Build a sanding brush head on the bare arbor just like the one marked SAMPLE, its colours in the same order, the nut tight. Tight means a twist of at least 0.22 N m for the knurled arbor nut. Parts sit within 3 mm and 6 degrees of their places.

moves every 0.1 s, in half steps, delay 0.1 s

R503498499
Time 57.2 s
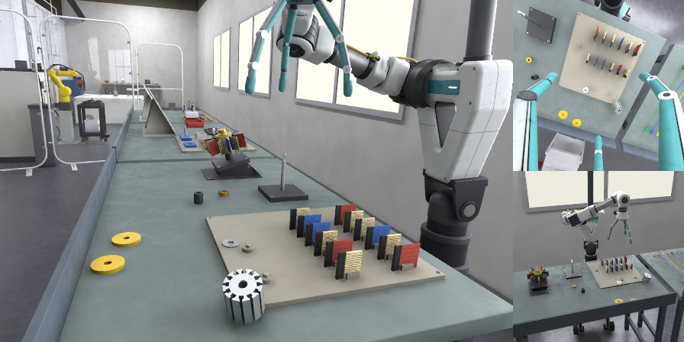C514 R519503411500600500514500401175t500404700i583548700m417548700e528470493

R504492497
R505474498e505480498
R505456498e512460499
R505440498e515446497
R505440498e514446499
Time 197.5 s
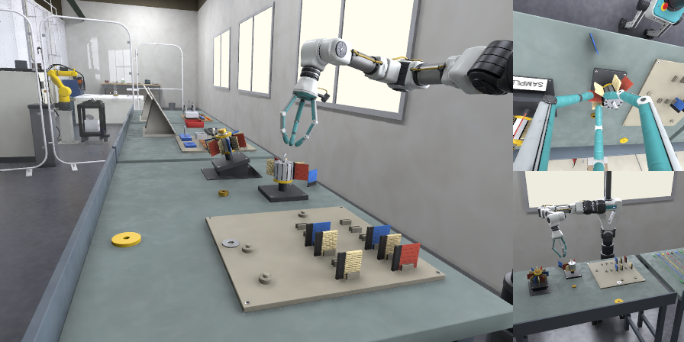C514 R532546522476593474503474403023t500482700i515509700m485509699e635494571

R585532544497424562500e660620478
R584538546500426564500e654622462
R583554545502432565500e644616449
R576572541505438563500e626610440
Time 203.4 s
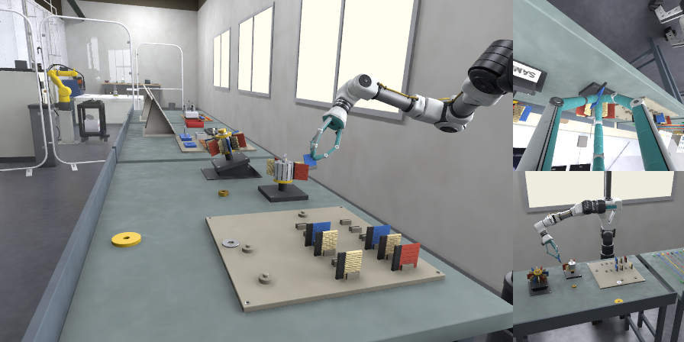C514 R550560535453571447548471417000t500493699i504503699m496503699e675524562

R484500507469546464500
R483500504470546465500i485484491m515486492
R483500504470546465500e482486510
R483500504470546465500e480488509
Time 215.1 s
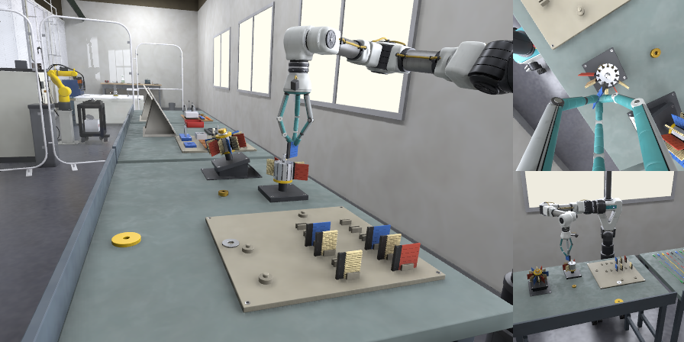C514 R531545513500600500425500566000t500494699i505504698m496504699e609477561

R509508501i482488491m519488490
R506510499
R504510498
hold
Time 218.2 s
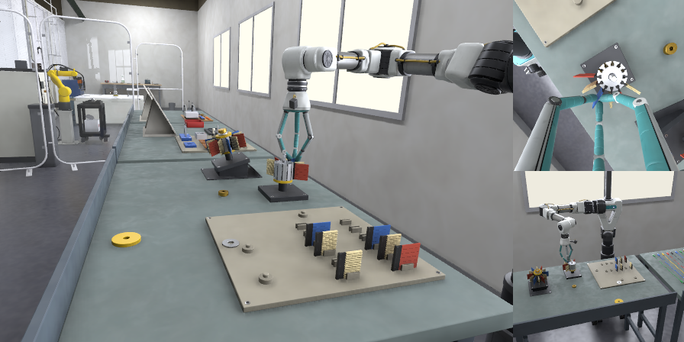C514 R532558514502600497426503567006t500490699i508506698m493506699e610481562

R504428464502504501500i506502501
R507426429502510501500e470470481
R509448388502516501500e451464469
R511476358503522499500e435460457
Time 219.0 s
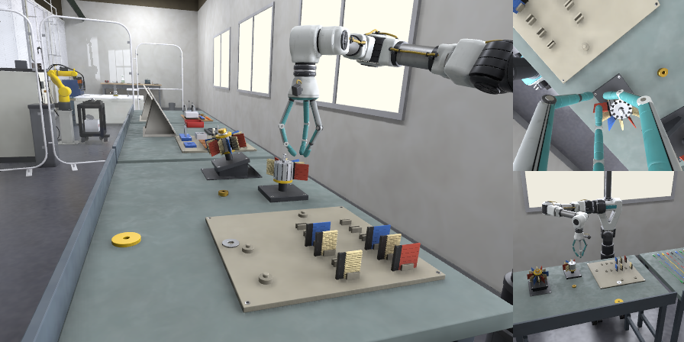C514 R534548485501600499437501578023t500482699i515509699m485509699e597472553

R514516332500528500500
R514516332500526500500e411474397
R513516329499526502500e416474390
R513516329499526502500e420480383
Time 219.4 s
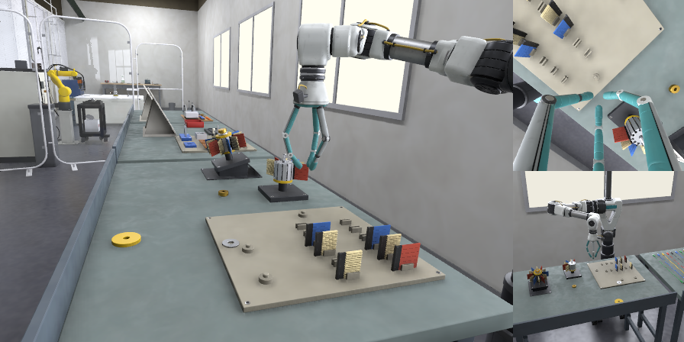C514 R535550459501600500449501586023t500482699i515509699m485509699e583467539

R515516330501526503500e424484374
R514518332501526503500e429490368
R513530340499526502500e438496369
R512546357499522502500e446514379
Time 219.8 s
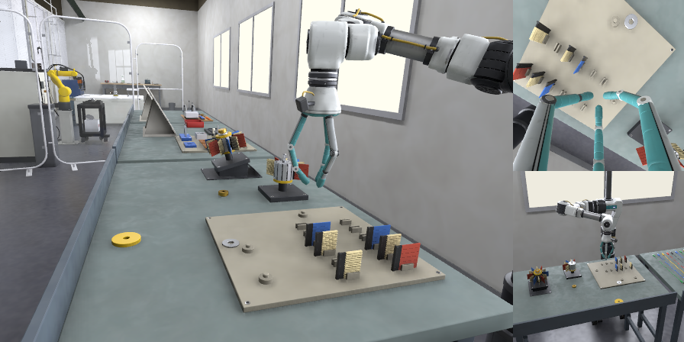C514 R536553433500600500461500592023t500482699i515509699m485509699e570463519

R510558395499516502500e460524409
R507562436
R505546470
R505528489
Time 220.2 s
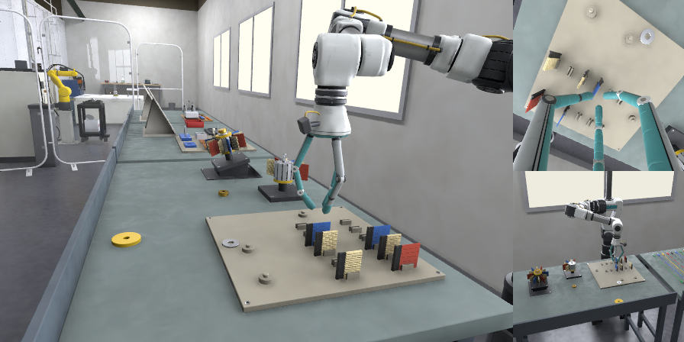C514 R537562417500600501469499595023t500482699i515509699m485509699e563465503

hold
hold
hold
hold
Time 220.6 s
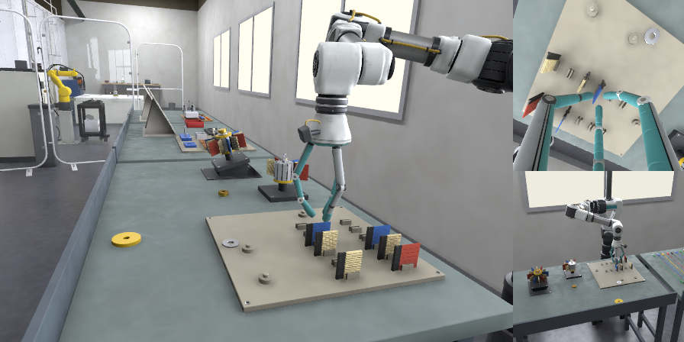C514 R538565417500600500469500595023t500482699i515509699m485509699e562467502

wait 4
R500498500500502500500
hold
hold
R503498499500500500500
hold
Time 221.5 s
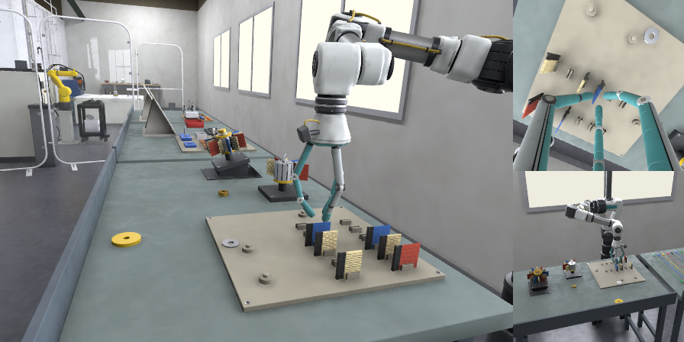C514 R537565417500600500470500595023t500482699i515509699m485509699e562467502

hold
R504516498t500504500i496498500m503497500
R507530497
R507534497t500504500i496498500
R504526498t500504500i496498500m503498500
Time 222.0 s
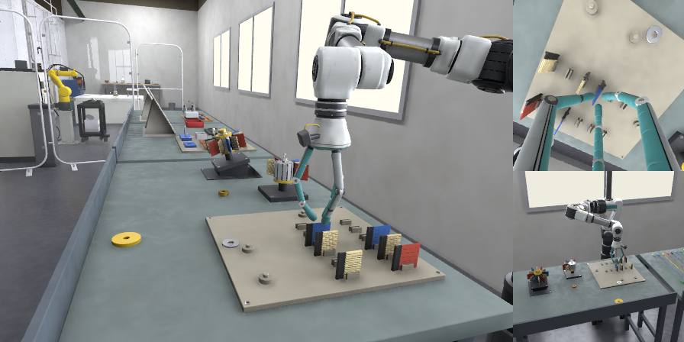C514 R538567417500600500470500595015t500485699i512507699m488507699e562468502

Ri496498500m503498500
Rt500504500i496497500m503498500
Rt500504500i496497500m503498500
Rt500504500i496497500m503498500
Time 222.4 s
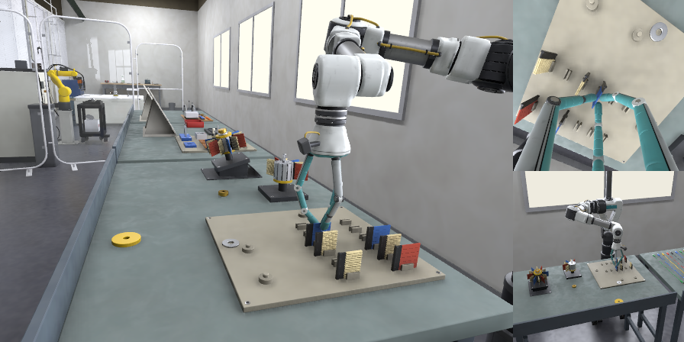C514 R538570417500600500470500595006t500490699i507504699m491505699e562470501

Rt500499500i499500500m503498500
Rm504498500
Rm504498500
Ri501500500m504498500
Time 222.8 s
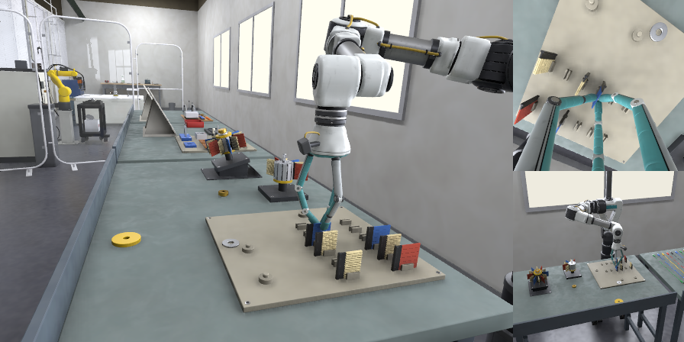C514 R538570417500600500470500595003t500489699i506504700m494503699e562470501

R504490498t500504499i494496498m504497498
R504480498t500510496i486492494m512493494
R503456499t500516494i479488490m518489490
R503430499i479488490m519489490e510462506
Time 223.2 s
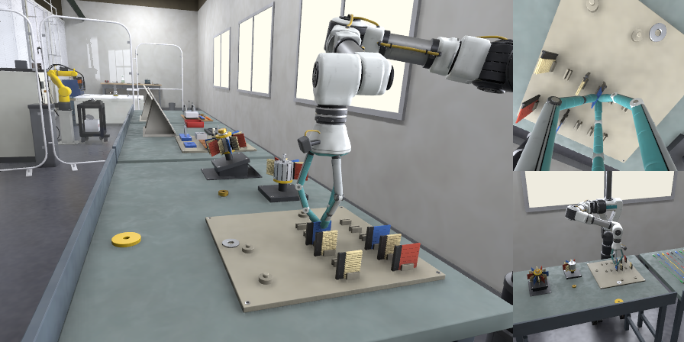C514 R538569417500600500470500595000t500491698i505502699m496502699e562470501

R502394501
R498368506500494500500
R492366535500468500500
R481380571501436498500
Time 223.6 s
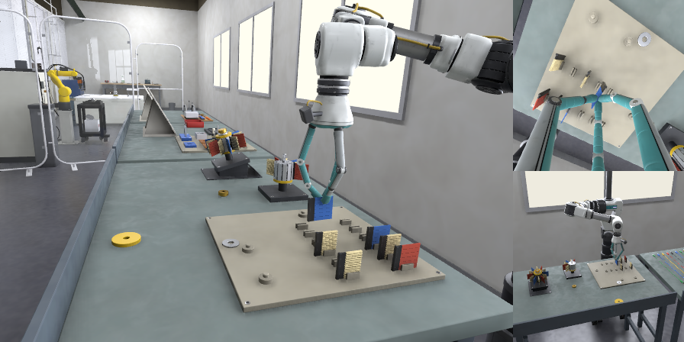C514 R538553417500600500468500595000t500492698i504502699m496502699e564463503

R469414613501404498500e540490594
R460446638501382498500e543514608
R455468654501368498500e549526614
R454480660500362500500e551536610
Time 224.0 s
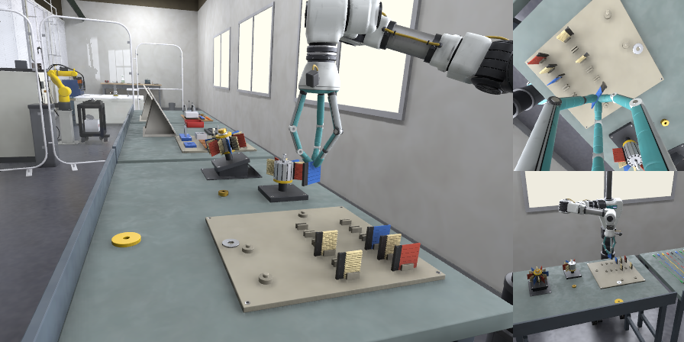C514 R533540433500600499428501569000t500492698i504502699m496502699e569459515

R452484662502358501500e554536602
R455484661502358501500e557538597
R455484661502356501500e555532585
R455484661502358501500
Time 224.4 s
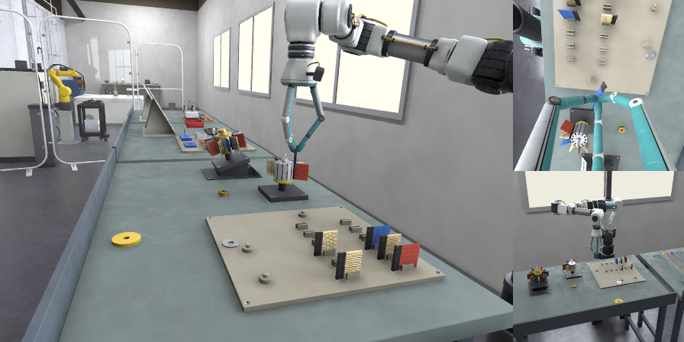C514 R525538458500600499400500503000t500492698i504502699m496502699e578465532

R454484663503358499500
R454484660503358499500
R454484660503358499500
R455488654502364501500e538520541
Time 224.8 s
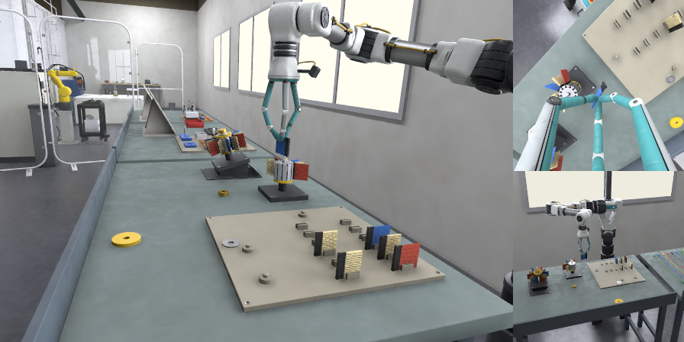C514 R518536483500600499425500434000t500492698i504502699m496502699e586469543

R465508627500388500500
R475530596502416501500
R486550555502448501500
R495558527
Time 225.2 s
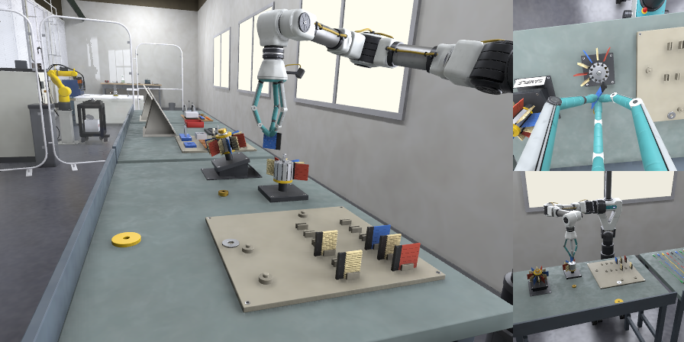C514 R512538503500600499473499404000t500492698i504502699m496502699e591473549

R501544510
R502524501
hold
hold
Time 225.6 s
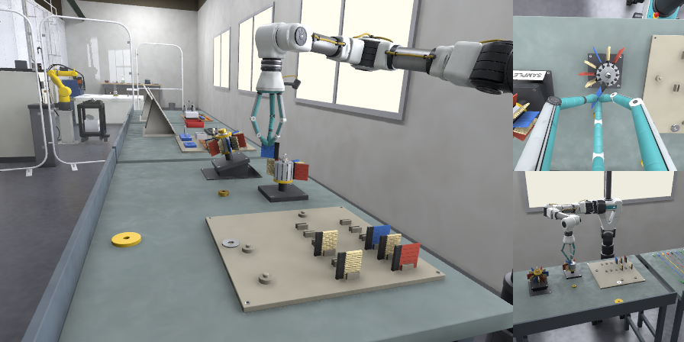C514 R511545505500600500480500402000t500492698i504502699m496502699e592476550

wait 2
R499500497
R498504496
R498506496
R499508497
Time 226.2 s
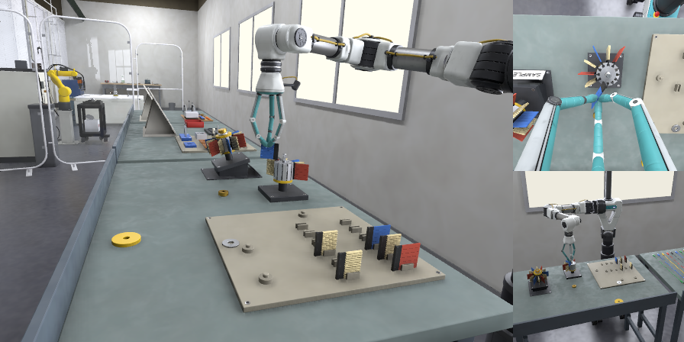C514 R511546505500600500480500402000t500492698i504502699m496502699e592476550

R501508498
R501508498
hold
hold
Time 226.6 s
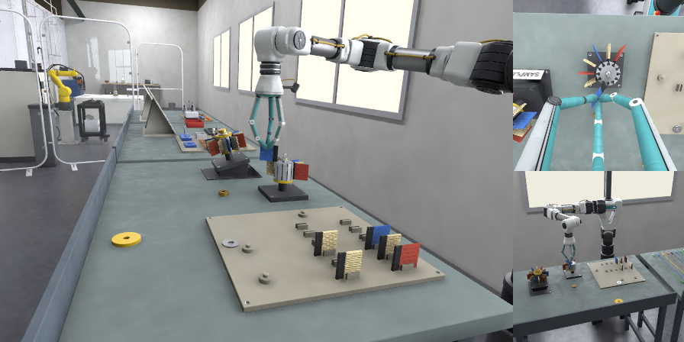C514 R510547505500600500480500402000t500492698i504502699m496502699e591476549

hold
hold
R503512499499500497500
R500528500498502496500
R500544500496502495500
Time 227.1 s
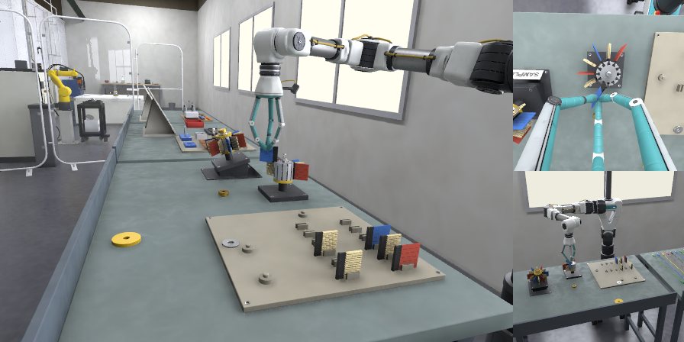C514 R510548505501600500480500402000t500492698i504502699m496502699e591477549

R500550500
R502548501
R503540499
R503526499
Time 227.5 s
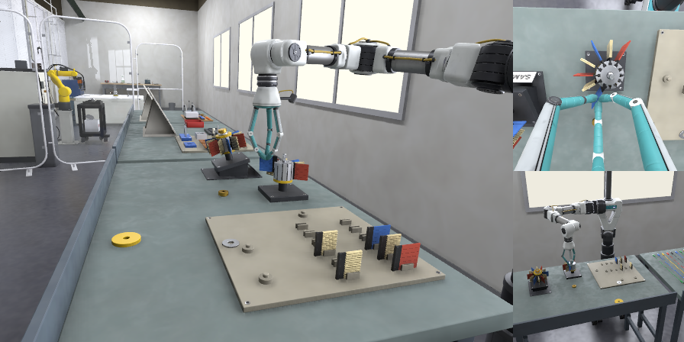C514 R510556505503600498479499402000t500492698i504502699m496502699e590479549

Re497500498
hold
hold
hold
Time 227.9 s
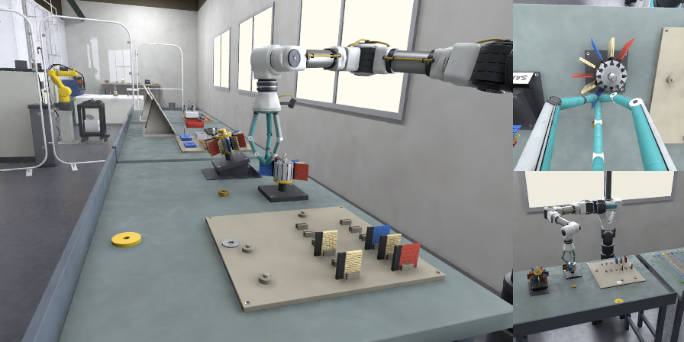C514 R510559505503600498479499402000t500492698i504502699m496502699e590480549

hold
Rt500511496i485492493m514492493
Rt500504499i495497498m505497498
R501498498t500499500i501500500m499500500
Rt500499500i501500500m499500500
Rt500498500i501501500m498501500
R504494498t500498500i502501500
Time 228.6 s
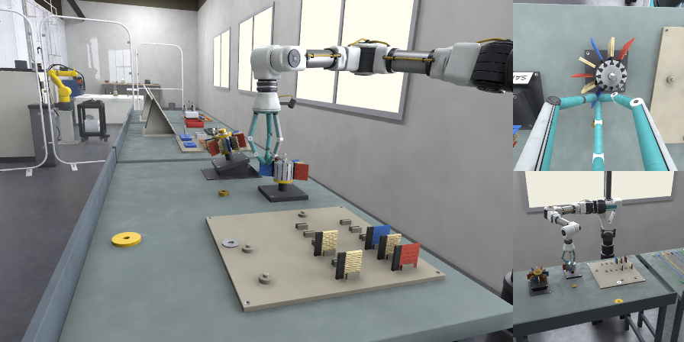C514 R510559505503600498479499402002t500490699i506503700m495503699e590479549

R504468498t500494500i506503500m494503500
R505442492502504501500t500492500i509505500m492505500
R515426462502528501500t500495500m492505500
R526428424503556499500t500499501i504503500
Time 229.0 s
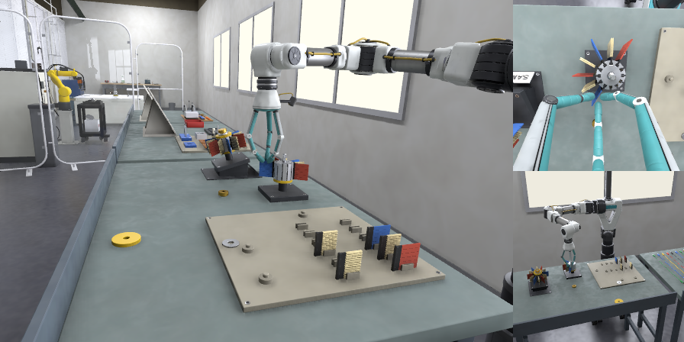C514 R510556505502600498479499402015t500483699i511506699m489506699e590479549

R539452382503588499500e475472472
R547478355503608499500
R552500339503620499500
R555508334503626499500
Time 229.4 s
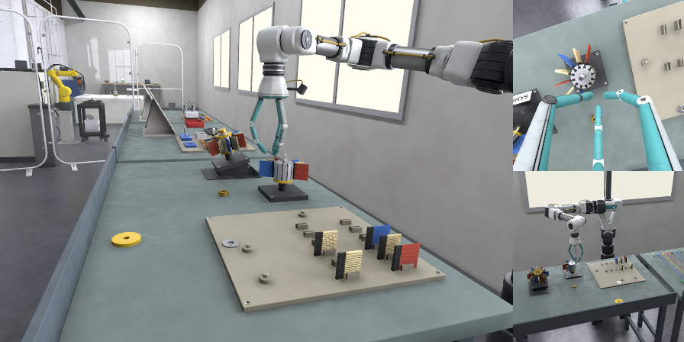C514 R514548491502600499445500416023t500482700i515509700m484509699e588475546

R556512332503630499500e449482439
R557512330503632499500e445480430
R557514330502632501500e441480418
R557514330500630500500e442478412
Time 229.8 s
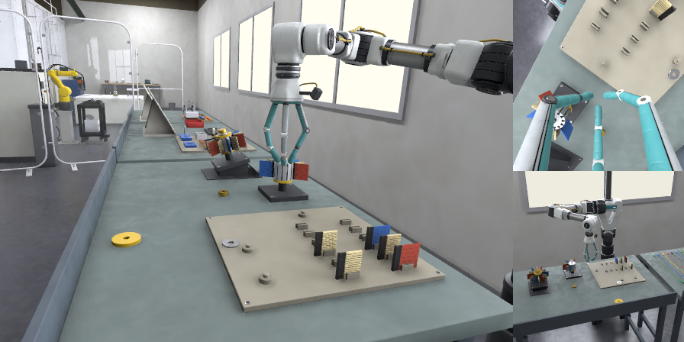C514 R522549466501600500405501468023t500482700i515509700m484509699e579472536

R557514330500630500500
R555514331499630502500
R555514331501632503500
R555516331501630503500e450486374
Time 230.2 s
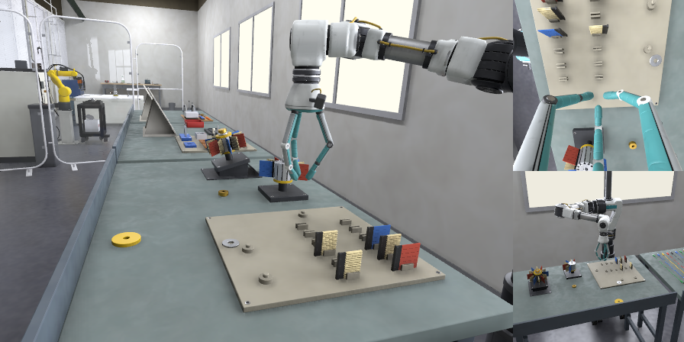C514 R530552440501600500406501535023t500482700i515509700m484509699e570468521

R554528340499626502500e457488373
R551542352499614502500
R538556391499586502500
R524562432499554502500
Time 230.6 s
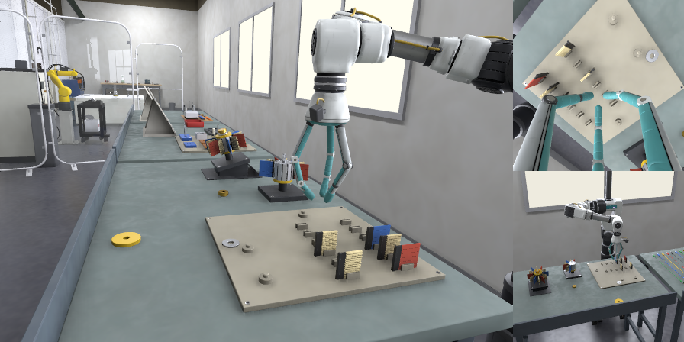C514 R537556415500600501448500585023t500482700i515509700m484509699e562466501

R513550468
hold
hold
hold
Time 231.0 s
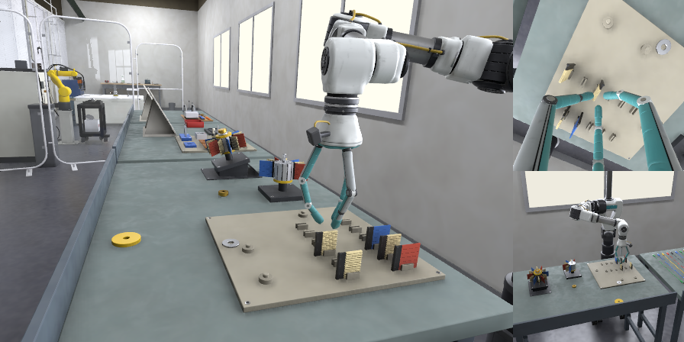C514 R540564407500600501469500595023t500482700i515509700m484509699e560469493

hold
R503498499500500500500
R503500499t500503500i498498500m502499501
R506514499t500506500i496497500m504498501
R507530497500502500500i496497500m504498500
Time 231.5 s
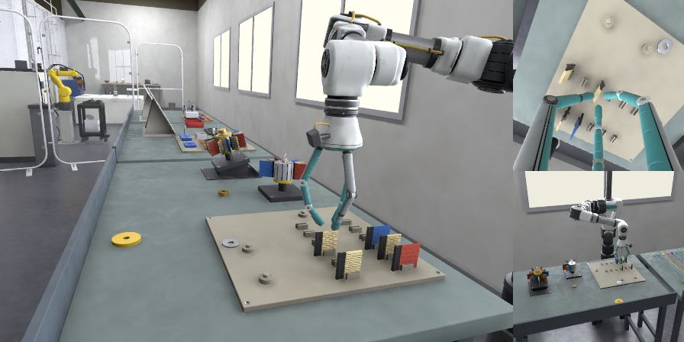C514 R540565407500600500469500595020t500484700i514508700m485508700e560469493

R507534497t500506500i495498500m505497500
R507528497t500506500i495498500m505497500
R504514498t500506500i495498500m505497500
Rt500500499i500499500m505497500
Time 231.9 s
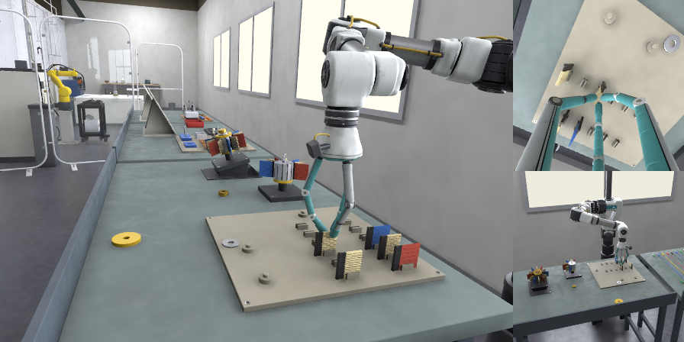C514 R541569406500600500470500595007t500491700i508506700m491506700e559472493

Rm505496499
Rm506495499
Rt500509498i492495497m507494496
Rt500516495i484490493m514491492
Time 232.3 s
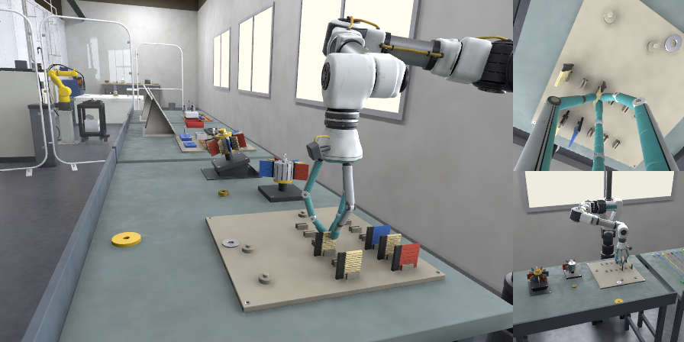C514 R541570406500600500470500595005t500489700i509505700m496504700e559472493

Rt500520493i479487490m519487489
hold
R503490499
R503476499i482488491
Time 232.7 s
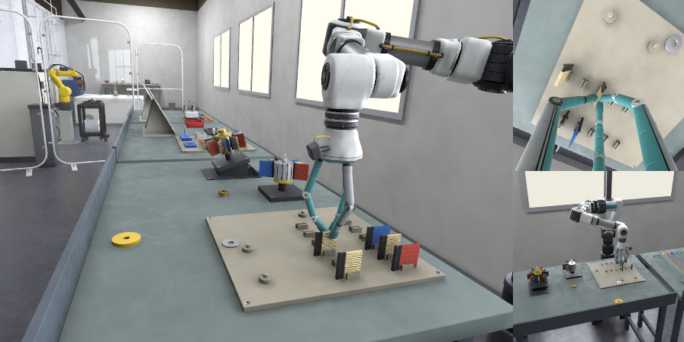C514 R541570406500600500470500595001t500492699i505504699m497504699e559473493

R503450499m517487490
R501420498e509460508
R501384503500496500500e515442514
R497358512500486500500e521430523
